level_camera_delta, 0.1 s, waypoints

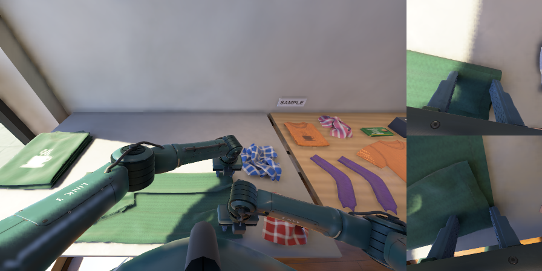R 99 575 189, 0 100 0, 100 0 0, 45. L 92 574 398, 1 99 17, 100 -1 1, 48. Base. Head 0 41. Camera 1403, 0 66 75, 100 0 0

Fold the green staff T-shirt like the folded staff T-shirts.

R500507500500500500500 L500507500499500501500 B500500500 E500504
